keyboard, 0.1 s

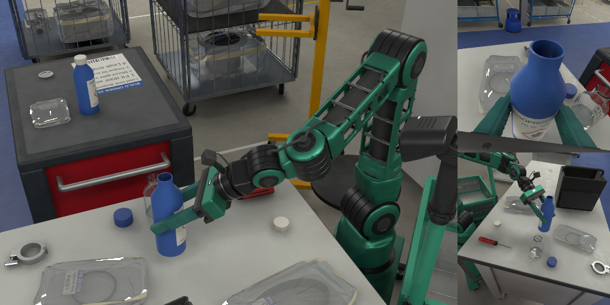R -151 811 884, -81 58 9, 11 0 99, 64. Camera 1951, 0 59 81, 100 0 0

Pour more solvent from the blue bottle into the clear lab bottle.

> x10
